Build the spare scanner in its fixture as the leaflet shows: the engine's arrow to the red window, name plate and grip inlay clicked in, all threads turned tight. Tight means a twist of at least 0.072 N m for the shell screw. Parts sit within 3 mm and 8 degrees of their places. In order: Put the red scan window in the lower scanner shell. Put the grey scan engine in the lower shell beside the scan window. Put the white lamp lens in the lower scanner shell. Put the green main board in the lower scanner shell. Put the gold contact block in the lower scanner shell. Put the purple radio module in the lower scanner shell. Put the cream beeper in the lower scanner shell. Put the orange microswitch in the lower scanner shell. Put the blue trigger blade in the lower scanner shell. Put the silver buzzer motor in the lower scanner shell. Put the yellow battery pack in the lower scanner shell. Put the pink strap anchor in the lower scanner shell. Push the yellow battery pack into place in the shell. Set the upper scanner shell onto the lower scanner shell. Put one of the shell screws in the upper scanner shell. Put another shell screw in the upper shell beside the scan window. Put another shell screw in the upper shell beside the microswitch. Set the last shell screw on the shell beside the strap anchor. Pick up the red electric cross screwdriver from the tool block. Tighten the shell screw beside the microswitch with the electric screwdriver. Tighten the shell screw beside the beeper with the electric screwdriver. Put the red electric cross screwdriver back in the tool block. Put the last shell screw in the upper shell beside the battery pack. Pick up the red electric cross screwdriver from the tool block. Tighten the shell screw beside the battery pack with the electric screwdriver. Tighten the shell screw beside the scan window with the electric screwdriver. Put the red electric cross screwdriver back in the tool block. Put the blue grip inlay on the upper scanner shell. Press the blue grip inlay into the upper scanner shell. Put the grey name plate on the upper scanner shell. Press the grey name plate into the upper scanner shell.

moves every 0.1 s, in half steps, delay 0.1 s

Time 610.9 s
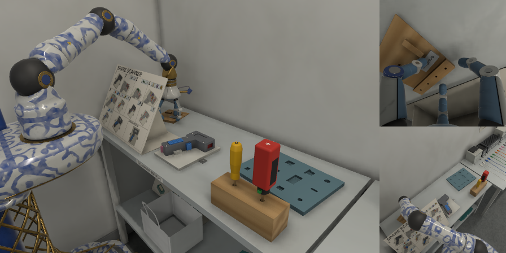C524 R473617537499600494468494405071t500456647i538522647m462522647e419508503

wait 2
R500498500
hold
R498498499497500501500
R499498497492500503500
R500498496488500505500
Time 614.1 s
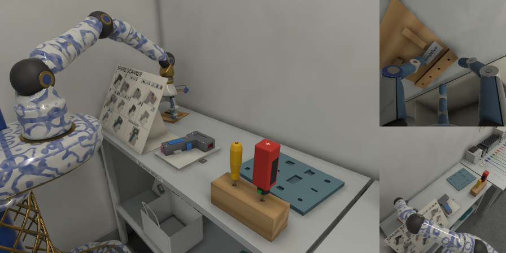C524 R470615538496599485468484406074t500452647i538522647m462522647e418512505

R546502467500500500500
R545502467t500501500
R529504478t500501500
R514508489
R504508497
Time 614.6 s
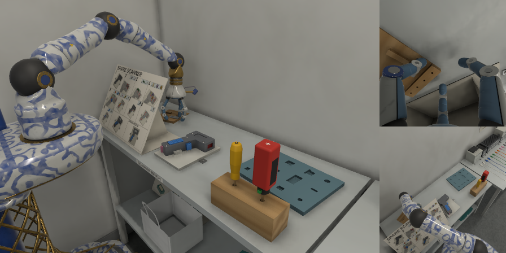C524 R479616531495599484469484406072t500456647i538522647m462522647e423513503

R498508499
R491506505
R485502513
R481500515
R479500516
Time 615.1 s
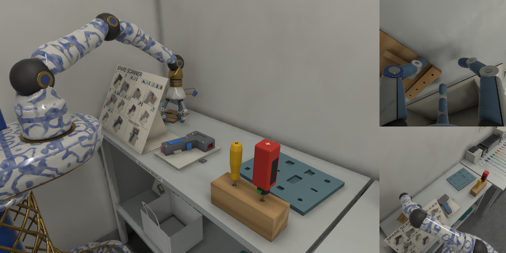C524 R478618532495599484469484406071t500456647i538522647m462522647e423514504

R479500514
R483500512
R488498507
R493498505
hold
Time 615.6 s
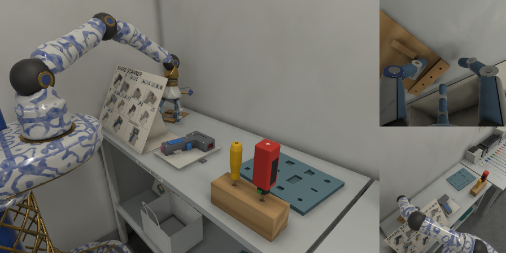C524 R473618535496599484469484406071t500456647i538522647m462522647e420513505

R500500500
hold
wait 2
R502498496
R503494495
R497490496
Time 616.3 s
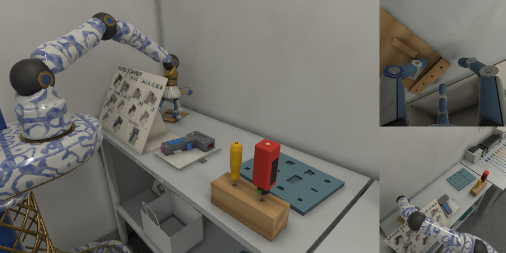C524 R473617535495599484469484406071t500456647i538522647m462522647e420512505

R488488496
R479492498
R470496501
R468498502
R472502502
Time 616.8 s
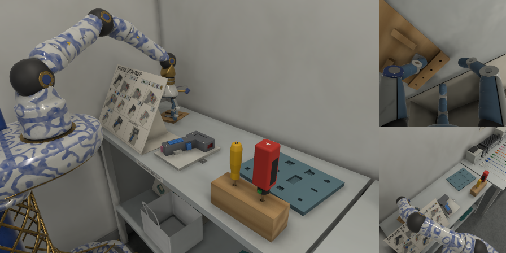C524 R469615535496599485469484406071t500456647i538522647m462522647e416509505

R483504503
R492506503
R497506501
R500506500
R501504503
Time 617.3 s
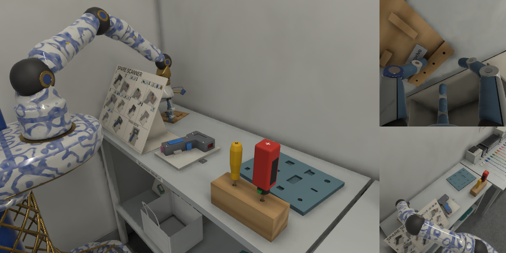C524 R465617535496599485469484406071t500456647i538522647m462522647e414509506

R503504504
R504504506
R505504509
R505502509
R505500509
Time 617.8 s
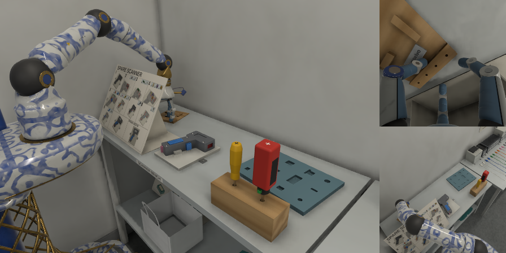C524 R466618537495599485469484406071t500457646i538522647m462522647e415510506

R505500512
R505500509
hold
hold
hold
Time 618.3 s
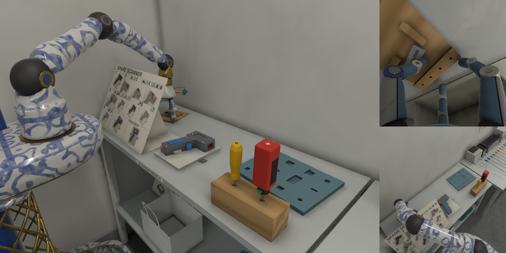C524 R467618539496599484469484406071t500456646i538522647m462522647e416512507

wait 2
R498498499t500505494i496498493m504497493
R499496497t500509490i491495487m509495487
R499486497t500511487i490495487m510494487
R499480497500498500500t500511491i491495492m509495492
R500486504502488501500i492495497m508495497
R502496510504474504500i497498499m503499499
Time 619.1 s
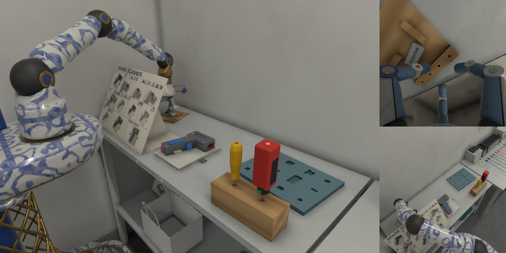C524 R466615538496599485469484406047t500468634i527516634m473516634e415510506

R502502514506458505500t500503500i496498500m504498500
R502504519509448504500t500500501i499499499m502499499
R504504520509444504500i491495495m510494495
R504504520509444504500t500503500i499499500m501499500
R504504520510444503500t500508496i493496496m507496496
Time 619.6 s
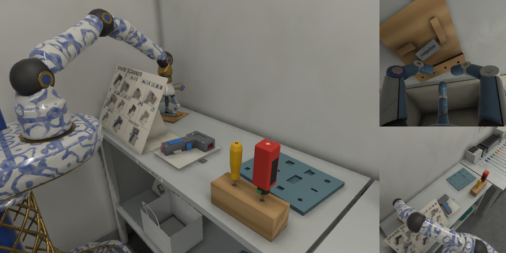C524 R467616543497599489509489401034t500473634i521512632m480512632e418510505

R503504521510444503500t500503499i503502502m496502502
R503504521508442502500
R504504520508444502500
R504504520509444500500
R504504520509444500500
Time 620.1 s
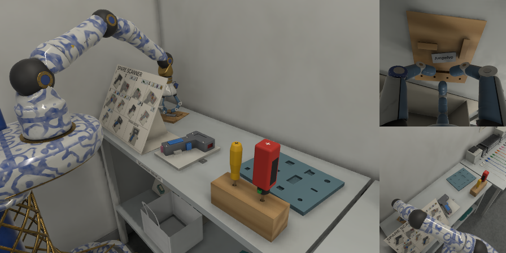C524 R468617549499600494560496420031t500476632i520512632m480512632e422511503

R504504520507444499500
R502504519507448499500
R502502514504460500500
R502500510503474499500
R500500504503488499500
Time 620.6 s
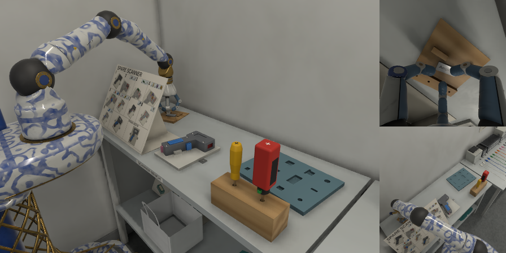C524 R469618554500600499590500457032t500476632i521512632m479512632e425512502

hold
hold
hold
hold
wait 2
R500508500
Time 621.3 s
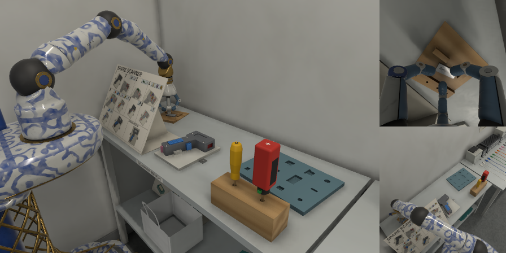C524 R469619554500600500592500462032t500476632i521512632m479512632e425512501

R500518500500498500500
R500524500
R500524500
R500514500
R500506500500498500500
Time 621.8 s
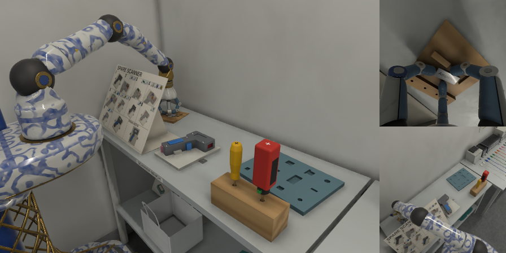C524 R469624554500600500593500463032t500476632i521512632m479512632e426515502

hold
hold
Rt500503500i498499500m502499500
Rt500505500i496498500m504498500
Rt500505500
Rt500504500i496498500m504498500
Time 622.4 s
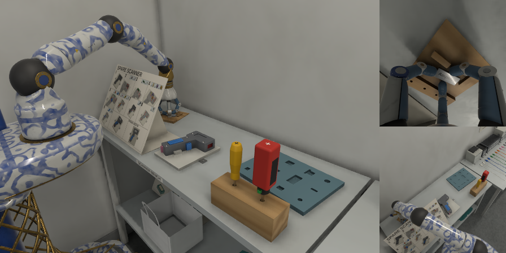C524 R469624554500600500593500463026t500480632i518511632m481511632e426515503

Rt500503500i496498500m504498500
Rt500498500i500499500m501500500
Rt500500499i497498498m503498498
Rt500501498i496498497m505498497
R500500500m504498498
R500494500i496499498
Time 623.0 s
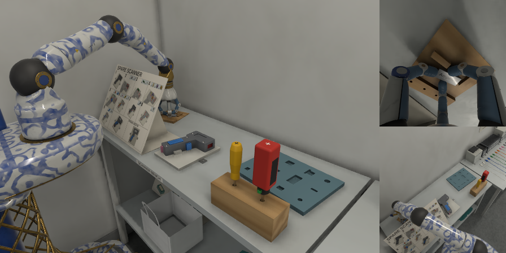C524 R469624554500600500593500463023t500481632i518509632m482510632e426515503

R500486500
R501472498t500501500i497499498m503499498
R503460495500502500500
R510448476500504500500
R520440452500508500500
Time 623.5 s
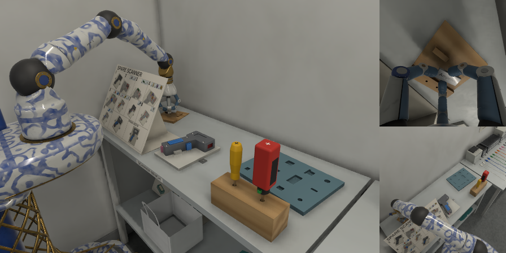C524 R469617553500600500593500462023t500481632i518509632m482510632e425511501

R530454430499512502500
R535478415499514502500i496499498m504499498
R540492410498516499500
R538494410498516499500m505498498
R538494410499516502500
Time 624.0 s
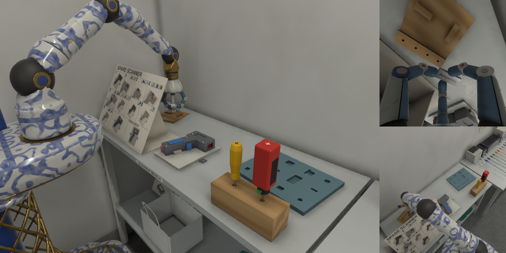C524 R478609532501600501587500451023t500481632i518509632m482510632e428497491

R539494408499516502500i497499499m503499499
R540492406498516499500t500500499
R539492408498516499500
R539494408499516502500
R541494409499516502500
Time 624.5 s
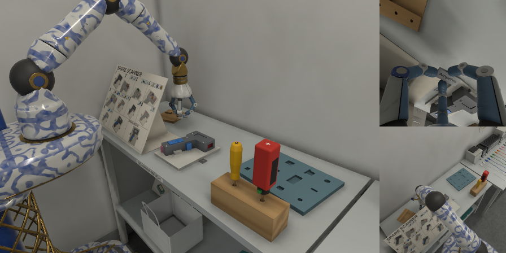C524 R489607504500600501578500437023t500481631i518509632m482509633e435490478

R541494409498516499500
R538494410498514499500
R538494410500514500500
R537496411500516500500
R531508428498514499500
